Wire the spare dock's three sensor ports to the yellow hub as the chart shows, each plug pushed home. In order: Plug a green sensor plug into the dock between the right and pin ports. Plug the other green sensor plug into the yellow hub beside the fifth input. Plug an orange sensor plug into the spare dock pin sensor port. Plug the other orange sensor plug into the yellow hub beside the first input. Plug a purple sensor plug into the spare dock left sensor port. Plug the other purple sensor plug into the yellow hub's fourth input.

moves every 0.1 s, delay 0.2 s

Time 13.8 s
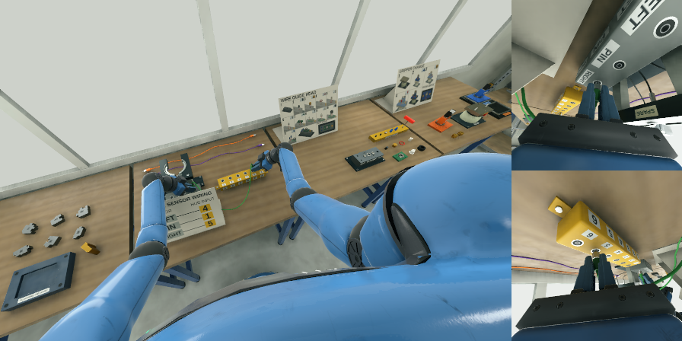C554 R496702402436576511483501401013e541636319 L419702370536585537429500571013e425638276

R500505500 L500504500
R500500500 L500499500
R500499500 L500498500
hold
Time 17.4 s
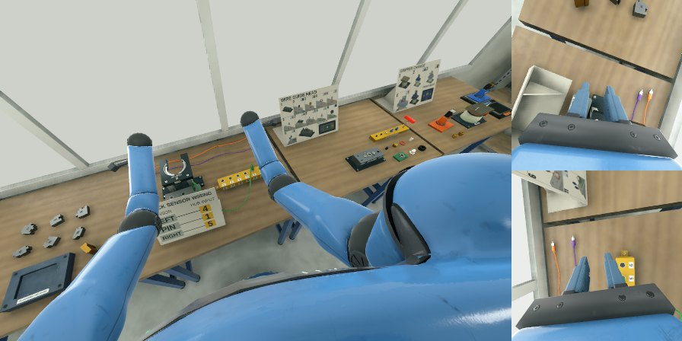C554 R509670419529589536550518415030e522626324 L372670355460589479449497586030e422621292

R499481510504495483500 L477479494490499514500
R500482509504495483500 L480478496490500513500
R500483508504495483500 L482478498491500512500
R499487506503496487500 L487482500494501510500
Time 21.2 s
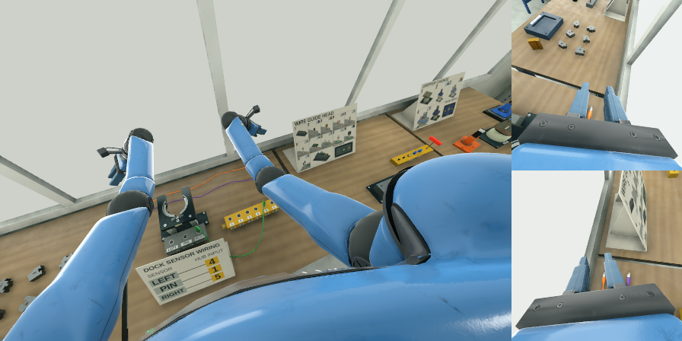C554 R509656427558565550566500425030e512619326 L355656350433562458447500585030e420610299

hold
hold
hold
hold
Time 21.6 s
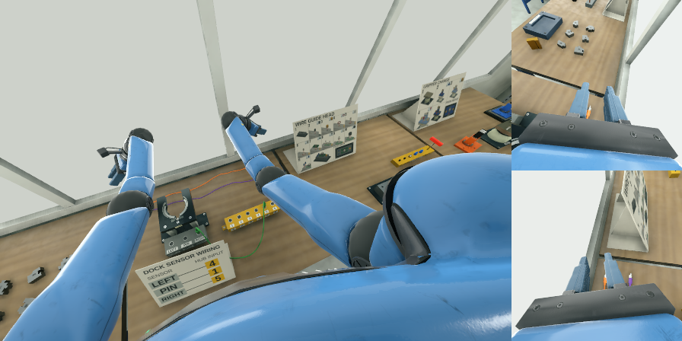C554 R509656427558565550566500425030e512619326 L354656351433562459447500585030e419610300

hold
R500502500 L500501500
R500505499e500506500 L500505499e500506500
R500511499e500513500 L500511499e500513500
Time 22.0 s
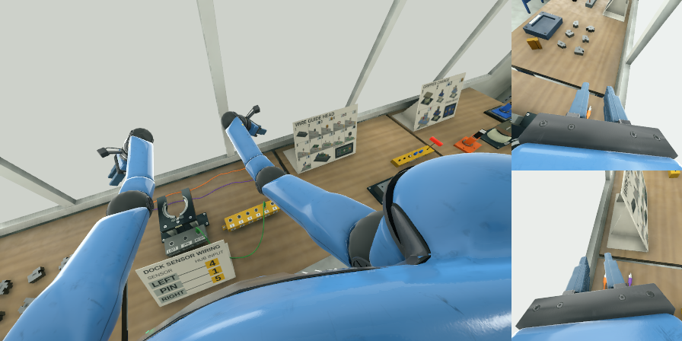C554 R509656427558565550566500425030e512619326 L354656351433562459447500585030e419610300

R500516500e500518500 L500517500e500518500
R500521501e500520500 L500521501e500519501
R500526501e500521500 L500526501e500519501
R500525500e500521500 L500525500e500520500
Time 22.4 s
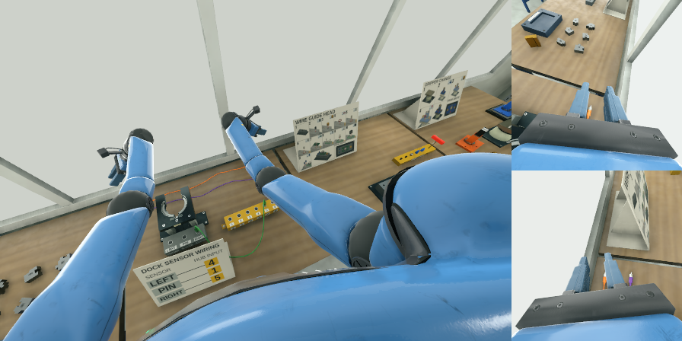C554 R509656427558565550566500425030e512619327 L354656351433562459447500585030e419610300

R500520499e500521500 L500521499e500521500
R500519499e500520500 L500519499e500520500
R500520499e500520500 L500520499e500520500
R500520500e500520500 L500520500e500520500
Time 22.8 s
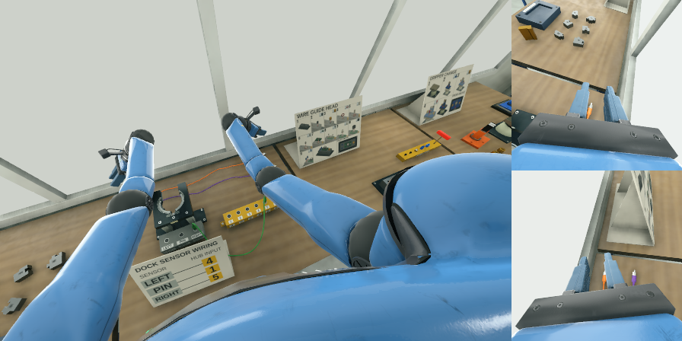C554 R509657427558565550566500425030e512619326 L354657350433562458447500585030e419609300

R500520500e500521500 L500520500e500520500
R500520500e500521500 L500520500e500520500
R500519500e500520500 L500519500e500521500
R501519499e500521500 L501520500e500521500
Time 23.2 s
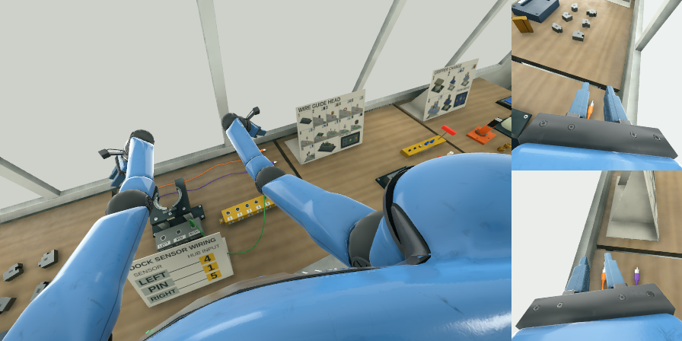C554 R509658427558565550566500425030e512620327 L354657351433562459447500585030e419610300

R501519499e500521500 L501519499e500521500
R500519500e500520500 L500519499e500520500
R500519500e500519500 L500520500e500520500
R500520500e500520500 L500520500e500519500
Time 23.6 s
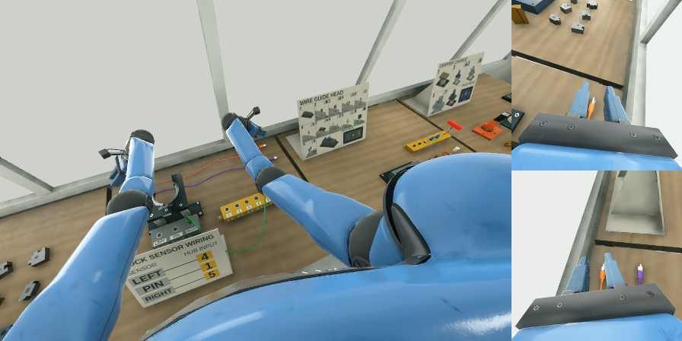C554 R509657427558565550566500424030e512619326 L355657351433562459447500585030e419609300

R500519500e500520500 L500518500e500520500
R500515500e500520500 L500514500e500522499
R500509499e500516500 L500509500e500518499
hold
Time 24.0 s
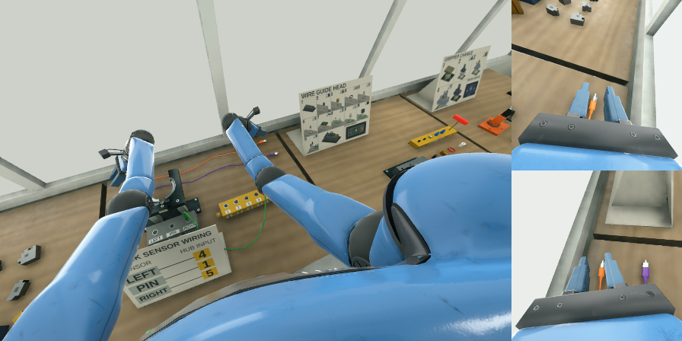C554 R509658427558565550566500425030e512619327 L354657351433562459447500585030e419609300

L500500499
hold
hold
hold
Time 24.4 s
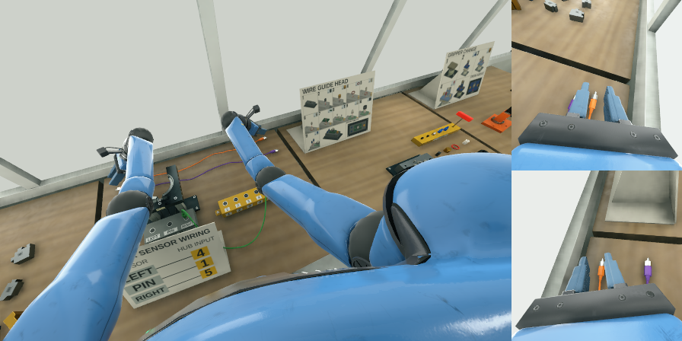C554 R509656427558565550566500425030e512619326 L354655351433562459447500585030e419610300

R501512500500500500505 L501512502500505500500
R502523500500501500500 L502523504500510500500
R502525500 L502526503500508500500
R501522501 L501522501500504500500
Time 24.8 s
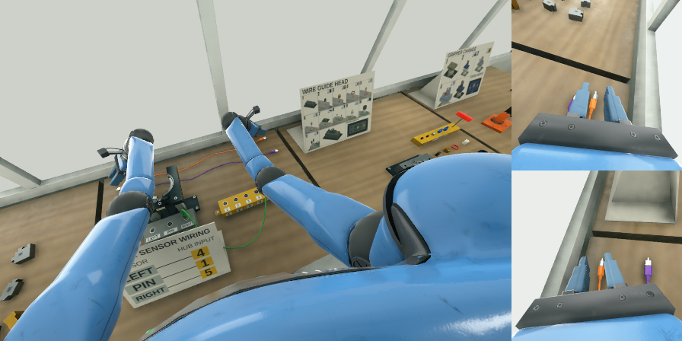C554 R509658427558565550566500425030e512620327 L354658351432562461450500586030e420611299

R500518500 L500517500
R500513499 L500513500
L500507500
R500501500
